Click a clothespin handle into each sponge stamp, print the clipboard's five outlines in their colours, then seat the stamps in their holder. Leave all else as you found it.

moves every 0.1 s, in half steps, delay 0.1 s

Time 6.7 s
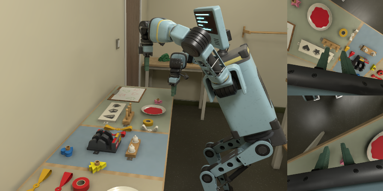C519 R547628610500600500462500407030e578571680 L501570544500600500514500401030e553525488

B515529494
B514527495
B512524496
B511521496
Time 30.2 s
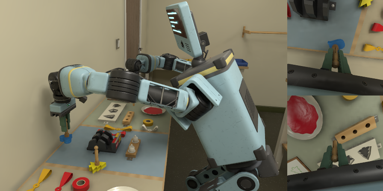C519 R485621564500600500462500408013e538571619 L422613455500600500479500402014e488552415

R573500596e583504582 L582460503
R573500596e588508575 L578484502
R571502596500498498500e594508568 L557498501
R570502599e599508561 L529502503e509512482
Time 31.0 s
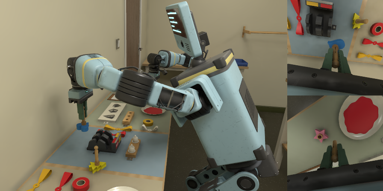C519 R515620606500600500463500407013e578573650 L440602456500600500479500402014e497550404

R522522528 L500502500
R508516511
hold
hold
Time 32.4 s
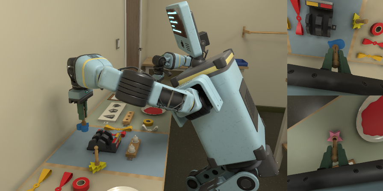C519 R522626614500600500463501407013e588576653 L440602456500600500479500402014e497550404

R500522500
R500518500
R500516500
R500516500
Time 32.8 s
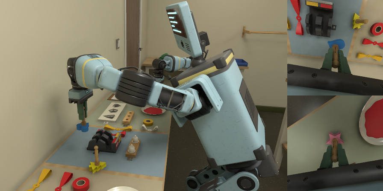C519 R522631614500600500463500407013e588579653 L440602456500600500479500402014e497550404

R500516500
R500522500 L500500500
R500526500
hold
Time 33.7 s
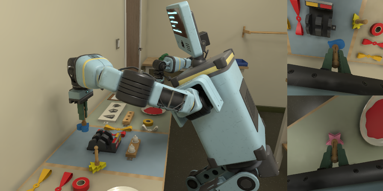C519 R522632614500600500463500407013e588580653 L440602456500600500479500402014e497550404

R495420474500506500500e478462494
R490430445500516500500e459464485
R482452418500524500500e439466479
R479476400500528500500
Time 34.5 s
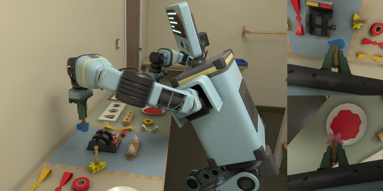C519 R517615587500600501438501421013e566568644 L440602456500600500479500402014e497550404

R491500455498514500500e467488476
R496500476e483494487
R499500494500502500500
hold
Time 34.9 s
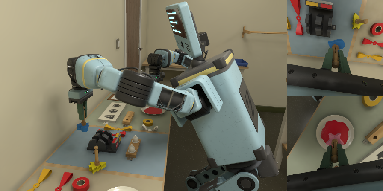C519 R514616576500600500430500429013e558566638 L440602456500600500479500402014e497550404

hold
R500520502
R500540502
R498552502
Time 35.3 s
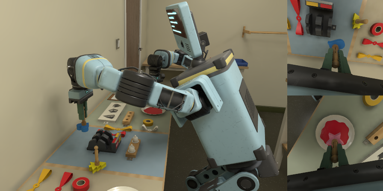C519 R515618576501600500430501429013e558567638 L440602456500600500479500402014e497550404

R498552502
R500546502
R500536500
R498524500
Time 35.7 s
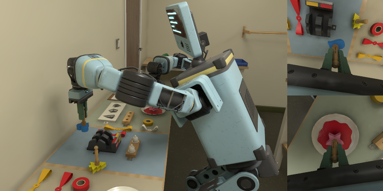C519 R514629576500600500430500429013e558573639 L440602456500600500479500402014e497550404

R500518500
hold
hold
hold
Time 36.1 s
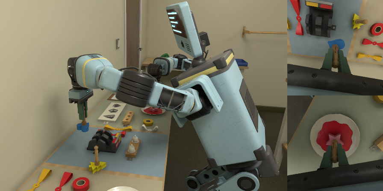C519 R514631576500600500430500429013e558575639 L441602456500600500479500402014e497550404

Le503490504
Le507476507
Le509468513
Le511464514
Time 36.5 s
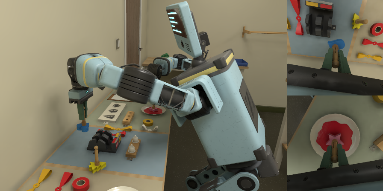C519 R514631576500600500430500429013e558575639 L440602456500600500479500402014e497548405

Le513462516
Le514460520
Le512460522
Le513460524
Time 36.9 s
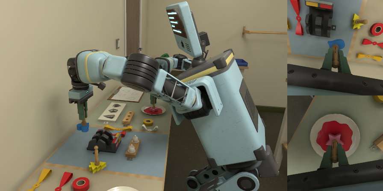C519 R514631576500600500430500429013e558575639 L441602456500600500479500402014e500540409

Le513462526
R498498502 L507500493500502500500
R498480502 L521498480500506500500
R498456500e502472498 L540498462500508500500
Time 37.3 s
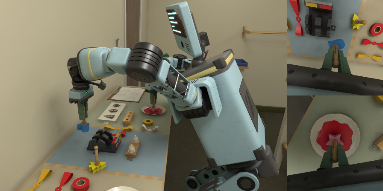C519 R514630577500600500430500429013e558575639 L442602455500600500478500402014e503533412

R500436498e503460495 L557498444500512500500e523506469
R500438498 L567498436500514500500e559534424
R500456500 L571498434500514500500
R500470498 L569498436500514498500
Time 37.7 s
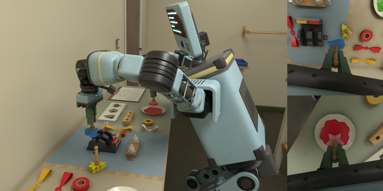C519 R514618576500600500430500429013e558568639 L454602444499600501469501405014e513537399

L568498438498514498500e572522450
R500498502 L566500443498516498500e584486472
R500500502 L566498441498514498500e589484477
L564498441500512498500e585504474
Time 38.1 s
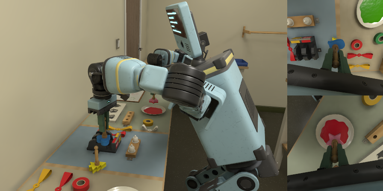C519 R514615576500600500430500429013e558566638 L469602431500600500458500409014e530542387

L552498451500510498500e567510479
L536498467500508500500e549504491
L519500482
hold
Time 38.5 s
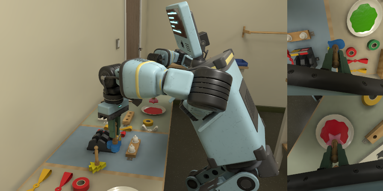C519 R514615576500600500430500429013e558566638 L479601422500600501452500412014e545543383

hold
hold
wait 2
B500499500
B500497499
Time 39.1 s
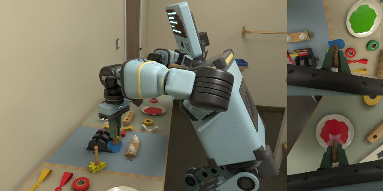C519 R514615576500600500430500429013e558566638 L479601422500600500452500412014e546543383

B501494498
B501492497
B502489497
B502487496
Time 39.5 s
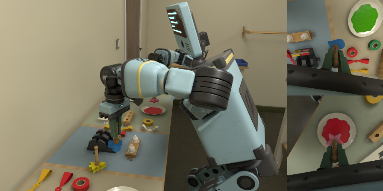C519 R515615579500600500429500429013e560566641 L479601424500600500451500413014e546543386

B502484495
B502482494
B502479493
B503477493
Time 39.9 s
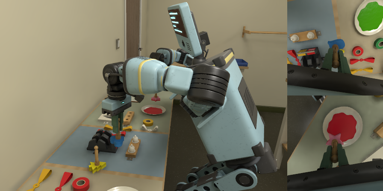C519 R518615586500600500428500430013e564566648 L480601433500600500450500413014e546543393

B503475492
B503473491
B504472491
B504470490
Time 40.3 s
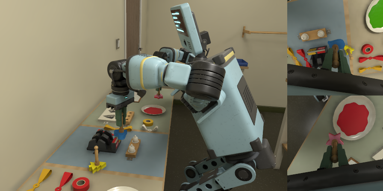C519 R523615599500600500427500432013e570566659 L481601446500600500448500415014e547543405

B504468490
B504466489
B504465489
B504464488
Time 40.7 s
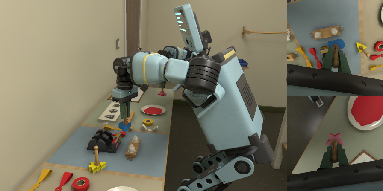C519 R530615614500600500424500434013e579566673 L484601463500600500445500416014e548543419

B505463488
B505462488
B505461488
B505461487
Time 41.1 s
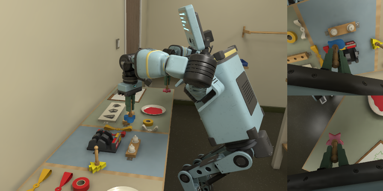C519 R539615632500600500422500437013e590566689 L487601482500600500442500418014e550543437

B505460487
B504460487
B504460487
B505461487
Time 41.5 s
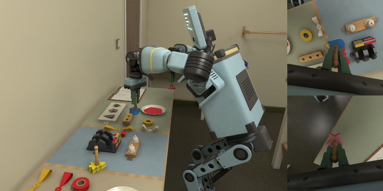C519 R549615651500600500420500440013e603566706 L492601504500600500439500421014e553543455

B505461488
B505461488
B505461488
L502498500 B505462488
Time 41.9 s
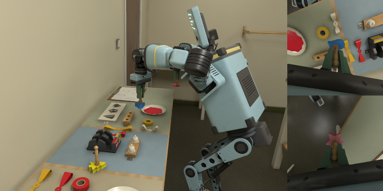C519 R560615669500600500418500443013e616566722 L497602524500600500436500423014e556543474

B504464488
B504465488
B504466489
B504468490
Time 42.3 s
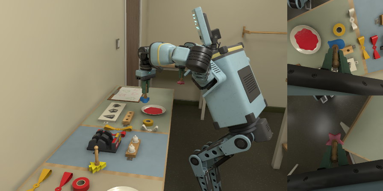C519 R571615686500600500415500447013e629566736 L503601543500600500433500425014e560543491

B504469490
B504471491
B503473491
B503475492
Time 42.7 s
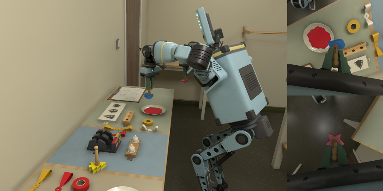C519 R581615700500600500414500449013e640566748 L508601559500600500431500427014e563543505

B503477493
B503479494
B502481494
B502484494
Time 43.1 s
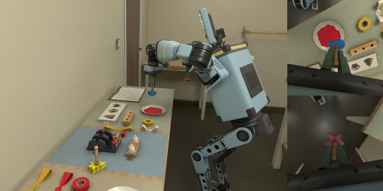C519 R588615710500600500413500451013e648566757 L513601571500600500430500429014e567543515

B502487495
B501489497
B501491498
B501494498
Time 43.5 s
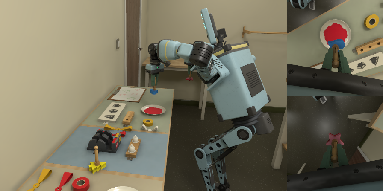C519 R593615716500600500412500452013e654566762 L515601578500600500429500430014e569543522

hold
hold
hold
hold
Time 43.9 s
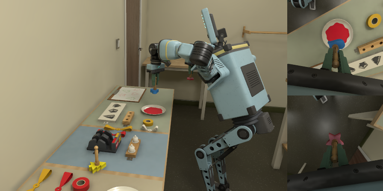C519 R594615717500600500412500453013e655566764 L516601580500600500428500430014e569543523

hold
hold
hold
L500520498
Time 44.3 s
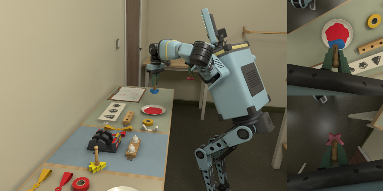C519 R594615717500600500412500453013e655566763 L516601580500600500428500430014e569543523

L499540494
L497554494
L497562493
L497566493
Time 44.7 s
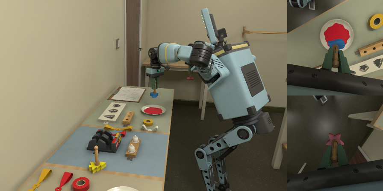C519 R594615717500600500412500453013e655566764 L516609579500600501428500430014e568545523

L497566493
L497564493498500500500
L499560494
L499548496
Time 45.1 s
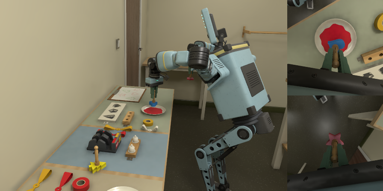C519 R594615717500600500412500453013e655566764 L515623577500600500428500430014e565547522

L500534498
L500524500
L500516500
L500510500
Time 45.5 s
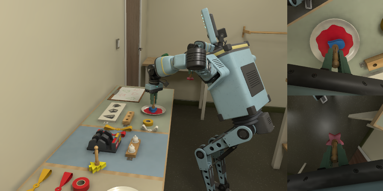C519 R594615717500600500412500453013e655566764 L515631577500600500428500430014e563549523

hold
hold
L500486500
L499458504
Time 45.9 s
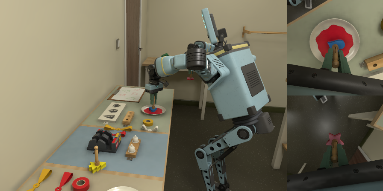C519 R594615717500600500412500453013e655566764 L515631577500600500428500430014e563549523

L490430524500504500500
L480422546500510500500
L471448562500514500500
L465478572500516498500
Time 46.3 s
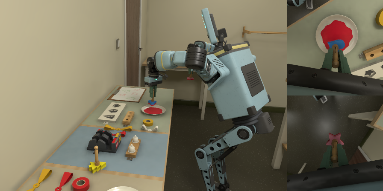C519 R594615717500600500412500453013e655566763 L513619582500600500426499433014e561549524

L463494574500516498500e412568531
L471498561502512500500e426582526
L480500543502508502500e449564522
L482498536500508502500e464526525
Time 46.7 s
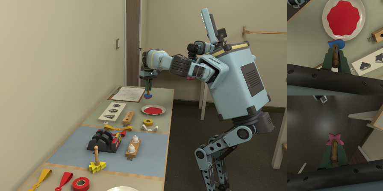C519 R594615717500600500412500453013e655566763 L505616596501600500419500441014e544562530

L484500536500508500500e475486529
L483500538500508500500e484454534
L483498538500508500500e489438539
L477498549500510500500e487420559
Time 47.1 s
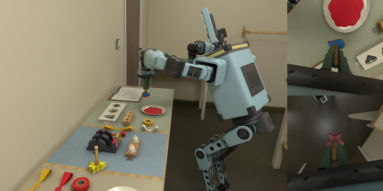C519 R594615717500600500412500453013e655566763 L502616603500600500416500446014e538561536

L465500574502516502500e478414588
L457500596502520502500
L451500609500522500500
L448502614502524500500
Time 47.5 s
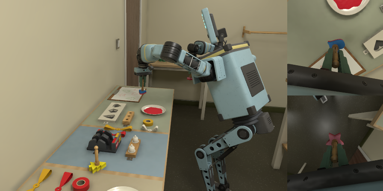C519 R594615717500600500412500453013e655566763 L495615618500600500411500455014e533544554

L447502616502526500500
L446500614502526502500e465516619
L449502607502522502500e467540604
L456510592500518500500e470556587
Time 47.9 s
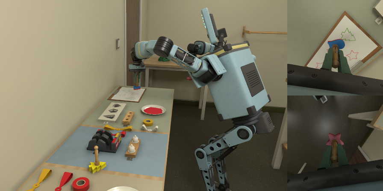C519 R594615717500600500412500453013e655566763 L483616643500600500404500473014e524543581

L470524559500512500500e476552557
L485528527500506502500e486538521
L493518505
L498504498
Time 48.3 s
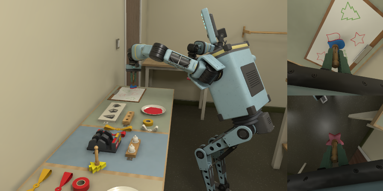C519 R594615717500600500412500453013e655566764 L476620657500600499402500482014e519554595

hold
hold
L513518493500502500500
L524536489
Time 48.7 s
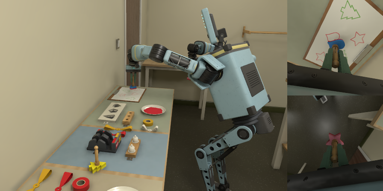C519 R594615717500600500412500453013e655566764 L476621657500600500402500482014e519554594

L519542490
L509540494
L504532497
L500522500
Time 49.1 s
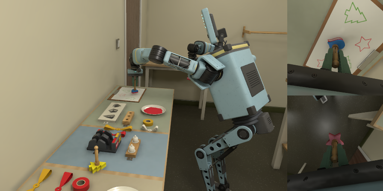C519 R594615717500600500412500453013e655566764 L480629655500600500401500483014e518556591

L500510500
hold
hold
L500484500
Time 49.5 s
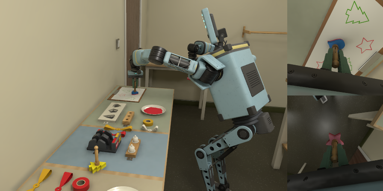C519 R594615717500600500412500453013e655566763 L480631655499600500401499483014e518557591

L502460498
L509434482500498500500
L520426455500496500500
L531446425500492500500
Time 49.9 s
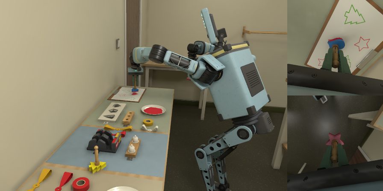C519 R594615717500600500412500453013e655566764 L480623654500600500402500482014e519554589

L539474403500488498500
L545492392500486498500
L546498389498486498500
L548500389498486500500
